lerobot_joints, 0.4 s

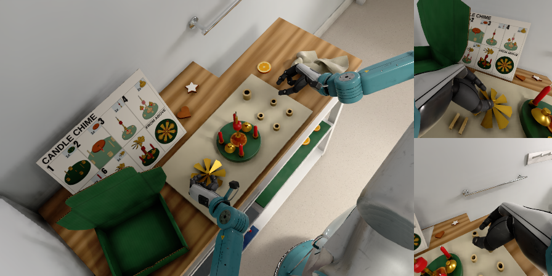R joints 67 66 -85 124 9 -55 144, 524 -226 1044, 50 59 -64, 77 -64 1, 12, tips 16 28 124, 15 66 126, 6 43 74. L joints 28 36 -57 106 -15 -55 133, 525 129 917, 52 -60 -61, -75 -66 0, 15, tips 15 -25 124, 15 -68 125, 7 -44 74. Torso joints 382. Base. Camera 117 328 2027, 40 -24 -88, -69 -72 -12
{"right_j1.pos": 66.5, "right_j2.pos": 65.6, "right_j3.pos": -84.9, "right_j4.pos": 124.3, "right_j5.pos": 9.0, "right_j6.pos": -54.5, "right_j7.pos": 143.5, "right_grip.pos": 13, "right_thumb_x.pos": 15.6, "right_thumb_y.pos": 27.5, "right_thumb_z.pos": 124.3, "right_index_x.pos": 15.0, "right_index_y.pos": 66.0, "right_index_z.pos": 125.9, "right_middle_x.pos": 6.2, "right_middle_y.pos": 43.1, "right_middle_z.pos": 73.6, "left_j1.pos": 27.8, "left_j2.pos": 36.2, "left_j3.pos": -56.9, "left_j4.pos": 106.4, "left_j5.pos": -14.9, "left_j6.pos": -54.8, "left_j7.pos": 133.0, "left_grip.pos": 16, "left_thumb_x.pos": 14.9, "left_thumb_y.pos": -25.4, "left_thumb_z.pos": 124.4, "left_index_x.pos": 15.4, "left_index_y.pos": -68.1, "left_index_z.pos": 125.2, "left_middle_x.pos": 6.6, "left_middle_y.pos": -43.7, "left_middle_z.pos": 74.1, "t1.pos": 382.0, "forward.pos": 0.0, "left.pos": 0.0, "turn_left.pos": 0.0}

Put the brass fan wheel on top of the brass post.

{"right_j1.pos": 66.5, "right_j2.pos": 65.6, "right_j3.pos": -84.9, "right_j4.pos": 124.4, "right_j5.pos": 9.0, "right_j6.pos": -54.6, "right_j7.pos": 143.6, "right_grip.pos": 12, "right_thumb_x.pos": 15.7, "right_thumb_y.pos": 27.4, "right_thumb_z.pos": 124.3, "right_index_x.pos": 14.9, "right_index_y.pos": 65.7, "right_index_z.pos": 125.8, "right_middle_x.pos": 6.3, "right_middle_y.pos": 43.3, "right_middle_z.pos": 73.5, "left_j1.pos": 28.2, "left_j2.pos": 31.6, "left_j3.pos": -57.3, "left_j4.pos": 99.9, "left_j5.pos": -17.4, "left_j6.pos": -52.3, "left_j7.pos": 133.6, "left_grip.pos": 16, "left_thumb_x.pos": 15.1, "left_thumb_y.pos": -25.8, "left_thumb_z.pos": 124.3, "left_index_x.pos": 14.9, "left_index_y.pos": -67.9, "left_index_z.pos": 125.2, "left_middle_x.pos": 6.5, "left_middle_y.pos": -43.9, "left_middle_z.pos": 74.2, "t1.pos": 382.0, "forward.pos": 0.0, "left.pos": 0.0, "turn_left.pos": 0.0}
